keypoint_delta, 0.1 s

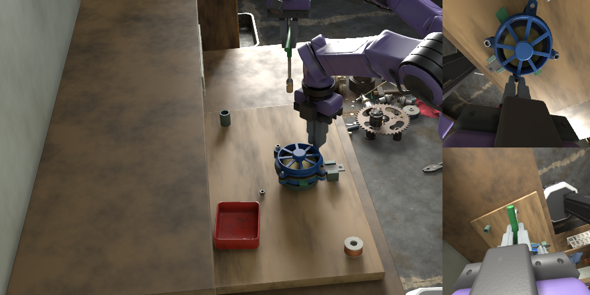R 106 767 1364, 0 100 0, 98 0 -18, 11. L 149 892 1143, 0 100 1, -74 -1 67, 9. Base. Camera 982, -5 62 78, 100 7 0

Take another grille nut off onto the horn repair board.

R500499500511500498489501502 L500500500506499493493499506 B500500500
